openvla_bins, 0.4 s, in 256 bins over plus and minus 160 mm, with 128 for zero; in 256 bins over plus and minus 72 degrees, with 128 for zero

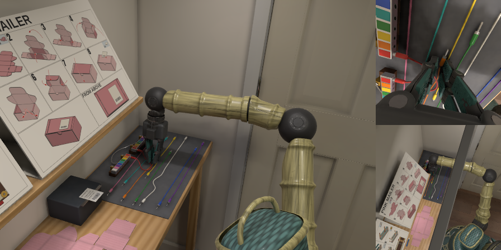R -130 121 1306, -9 92 37, 95 19 -24, 14. Base. Camera 763, 6 -87 -48

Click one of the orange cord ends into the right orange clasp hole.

128 129 128 128 128 128 0 128 128 128
